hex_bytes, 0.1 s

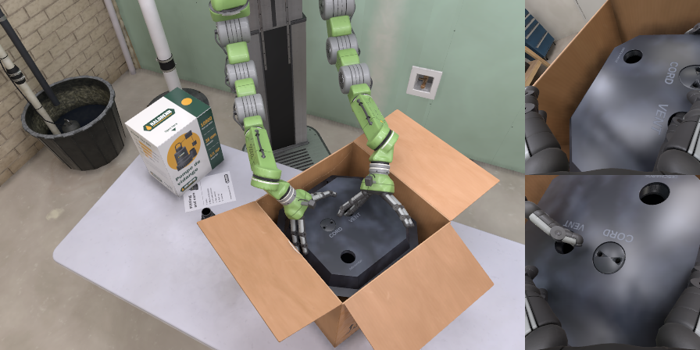R 80 1085 665, 60 78 -17, -49 20 -85, 126, tips 18 -101 127, 18 105 126, -18 105 126, -18 -102 129. L 235 1043 630, -17 58 -80, -84 34 43, 126, tips 19 101 127, 18 -101 129, -18 -101 129, -18 101 131. Camera 1387, -7 78 63, 100 9 0

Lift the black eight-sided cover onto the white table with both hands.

8008008008008008000008008008008007EF80A80080080080080080080080080080080080000080080080080080080080080080080081E7DD
